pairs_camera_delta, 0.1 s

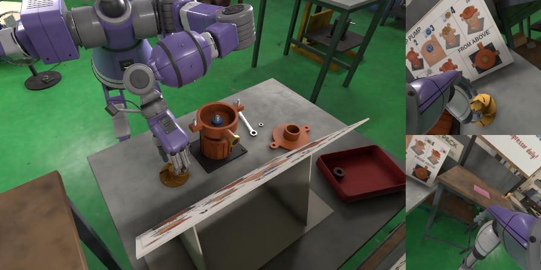R -563 -13 495, 2 70 71, 36 66 -66, 96, tips 15 -12 123, 21 106 124, 4 106 125, -13 107 122. L -79 73 634, 2 70 71, -70 -50 51, 36, tips 15 -21 124, 24 -72 125, 6 -73 125, -10 -40 66. Base. Camera 550, -2 -70 -71

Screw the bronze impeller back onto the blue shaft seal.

R: position x=+0 y=+0 z=+0 | L: position x=+1 y=+10 z=+9 rotation rx=-0.1 ry=-0.1 rz=-0.2 grip=+1 thumb thumb_x=+0 thumb_y=+0 thumb_z=+0 index index_x=+0 index_y=+0 index_z=+0 middle middle_x=+0 middle_y=+0 middle_z=+0 ring ring_x=+0 ring_y=+0 ring_z=+0 | base forward=+0 left=+0 turn_left=+0.0
